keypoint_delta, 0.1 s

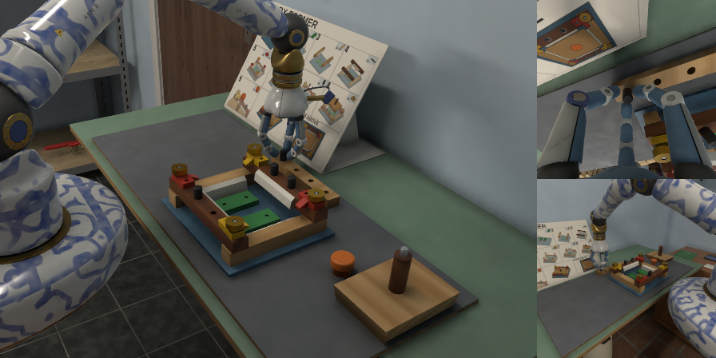R 52 556 1057, 1 100 0, -31 0 -95, 22, tips 0 -19 146, 16 10 146, -17 10 146. Base. Camera 609, 2 51 86, 100 -3 0

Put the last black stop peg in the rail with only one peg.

R500500500498500492503500507t500504500i496498500m504498500
